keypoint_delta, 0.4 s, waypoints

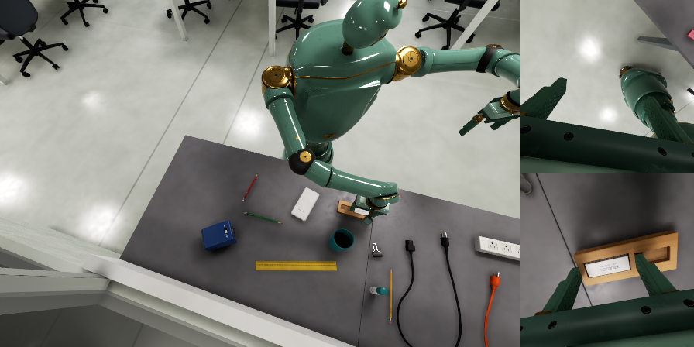R 377 952 274, 0 100 0, -95 0 31, 76. L 754 728 508, 0 100 0, -99 0 -16, 110. Base. Camera 985, -4 90 43, 100 5 0

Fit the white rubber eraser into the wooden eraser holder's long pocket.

R500442500500500500500500500 L500500500
